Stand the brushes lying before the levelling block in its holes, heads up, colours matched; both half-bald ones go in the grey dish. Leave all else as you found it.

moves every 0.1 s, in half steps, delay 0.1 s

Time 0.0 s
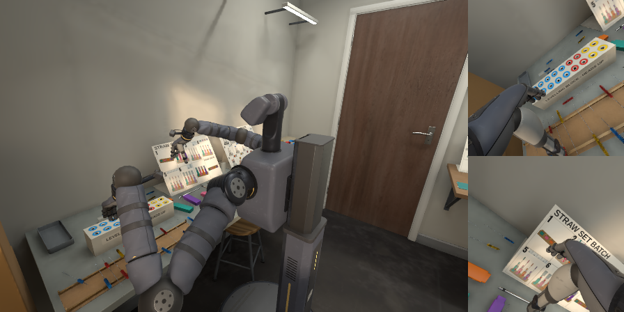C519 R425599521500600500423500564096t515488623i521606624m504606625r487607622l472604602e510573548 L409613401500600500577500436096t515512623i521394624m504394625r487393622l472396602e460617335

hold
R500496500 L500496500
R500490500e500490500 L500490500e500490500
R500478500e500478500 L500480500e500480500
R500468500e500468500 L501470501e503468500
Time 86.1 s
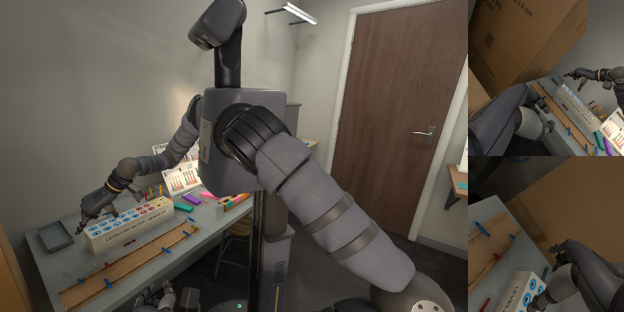C519 R384614400469592526436501423071t515488623i516606624m506543575r490540566l479539560e424587485 L455615342481524595598495521006t515468625i515438625m507456574r490460566l479461559e563576304

hold
hold
hold
hold
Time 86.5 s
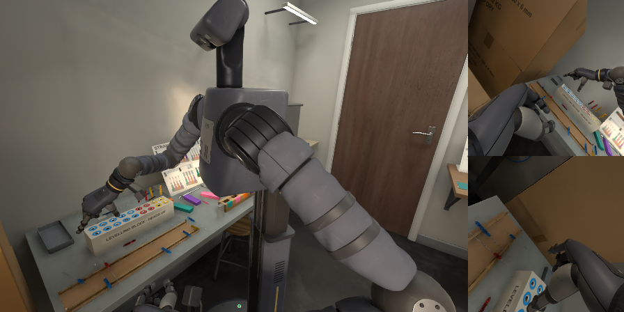C519 R385614401469591526436500423071t515488623i516606624m506543575r490540566l479539560e424587485 L456615342481524595598495521006t515468625i515438625m507456574r490460566l479461559e563576304

R501502499t500508501i499492501 B500500500
R504502498t500512501i499489501
R505506494t500513501i500488501
R503508491t500512500i500487500
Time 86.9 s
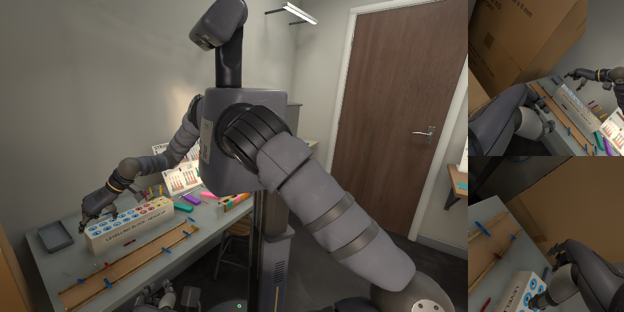C519 R386615400469591526436500423055t515499624i515595625m506543575r490540566l479539560e424587485 L456614342481524595598496521006t515468625i515438625m507456574r490460566l479461559e563576304

R504510490t500513500i500487500
R505510491499500499500t500513500i500487500
R505510491t500513500i500487500
R504508493500500497500t500511500i500488500
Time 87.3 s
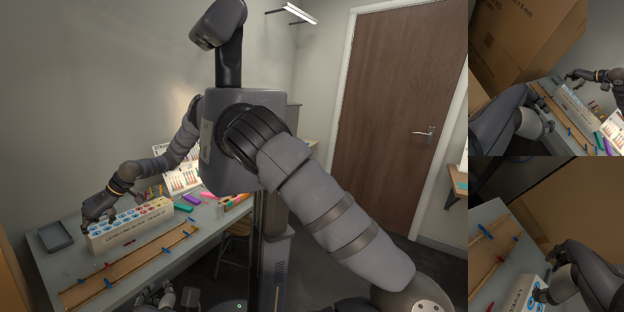C519 R387617398470592525436500423032t515514624i515579625m506543575r490540566l479539560e425589483 L456615342481524595598495521006t515468625i515438625m507456574r490460566l479461559e563576304

R504510493498502496500t500509500i500488500
R504510493t500508500i500488500
R505510491499500499500t500509500i500493500
R505510491498500496500t500510500i500495500
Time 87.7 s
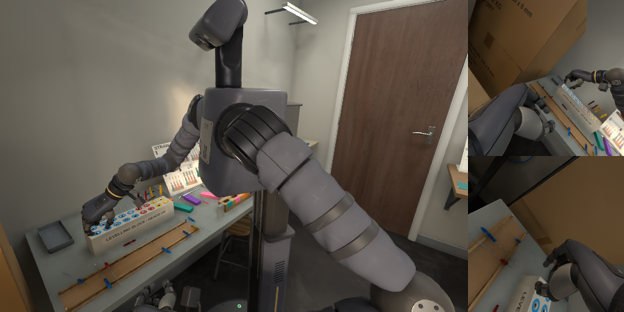C519 R388619397472593525436501424014t515524624i515565625m506543575r490540566l479539560e426590482 L456615342481524595598495521006t515468625i515438625m507456574r490460566l479461559e563576304

R504510493t500503499i500495499m500500499
R504508493497502497500t501514496i503482495m500500497r500500498l500500498
R504508493497502497500t500501500i500498500m500501500r501500500l500500499
R504508493497500497500t501512497i502491497m500500499r500500498l500501498
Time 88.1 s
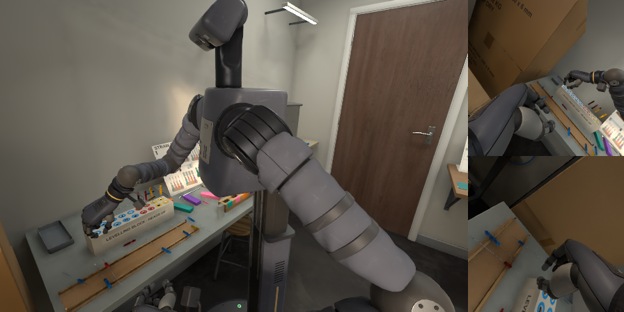C519 R389621395474594524435501424000t516536622i517553623m506543573r490540565l479539559e426591481 L456615342481524595598495521006t515468625i515438625m507456574r490460566l479461559e563576304

R505508491497500497500t499496502i498509503m500500502r500500501l500500501
R505508491497500497500
R504508490497500497500m500500501
R504508490497500497500
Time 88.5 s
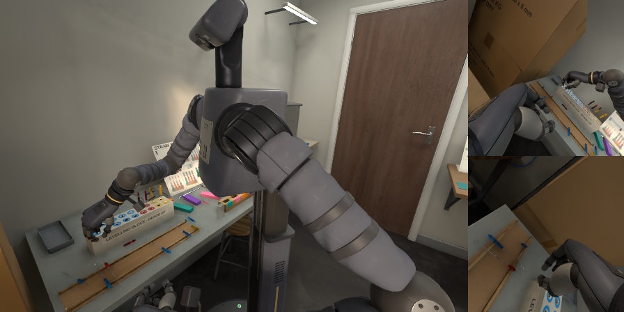C519 R390623393476595522435501424004t515532624i515561626m506543575r490540566l478539560e427592480 L456615342481524595598495521006t515468625i515438625m507456574r490460566l479461559e563576304

R505508491i500501500
R505506491499500499500
R505506491497500497500
R505508491
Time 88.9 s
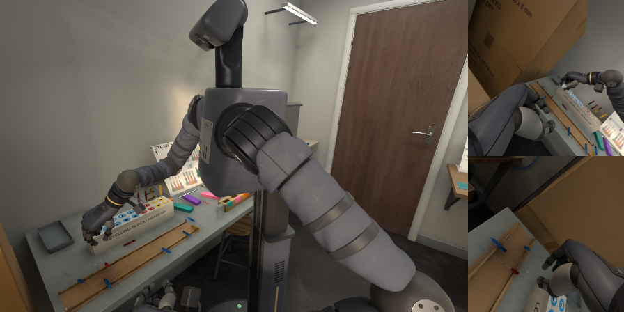C519 R391624391478595520435501424006t515532624i516561626m506544574r490540566l478539560e428593478 L456615342481524595598495521006t515468625i515438625m507456574r490460566l479461559e563576304

R505508491497500500500
R504508493
R503508497
R500506500
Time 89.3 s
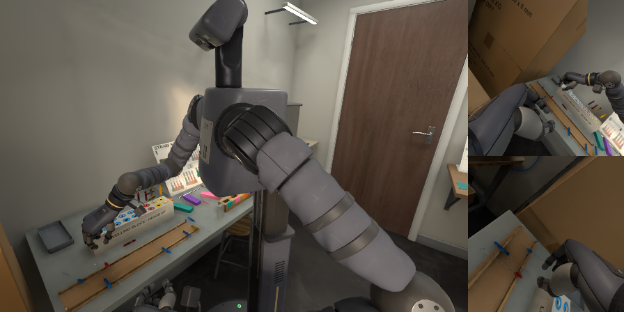C519 R392626389478596519435500424006t515532624i516561626m506544574r490540566l478539560e429594478 L456615342481524595598495521006t515468625i515438625m507456574r490460566l479461559e563576304

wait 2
R500500500
hold
R500504500
R501528501
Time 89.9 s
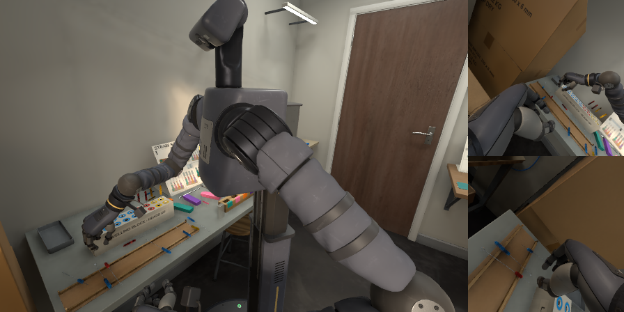C519 R392627389478596519435500424006t515532624i516561626m506544574r490540566l478539560e429594478 L456615342481524595598495521006t515468625i515438625m507456574r490460566l479461559e563576304

R504554501
R504566501
R501564501500498500500
R501554501
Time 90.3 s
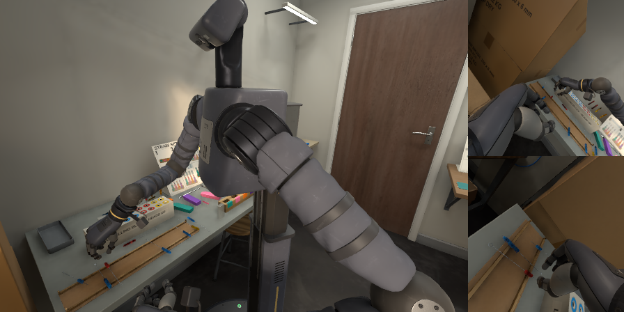C519 R392639390478596519435500424006t515532624i516561626m506544574r490540566l478539560e433596478 L456615342481524595598495521006t515468625i515438625m507456574r490460566l479461559e563576304

R503542500
R500528500
R500518500
Re496498502
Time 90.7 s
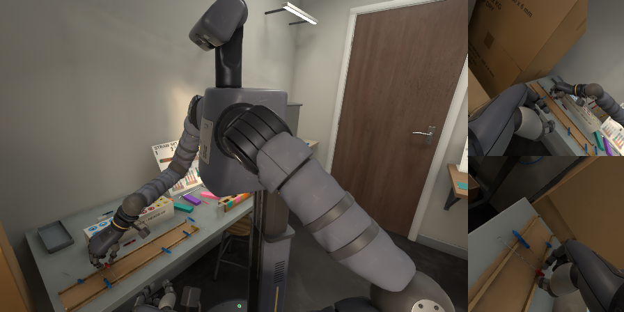C519 R392646390478596519435500424006t515532624i515561626m506544574r490540566l478539560e435597478 L456615342481524595598495521006t515468625i515438625m507456574r490460566l479461559e563576304

hold
hold
Rt500505500i500496500
Ri500495500
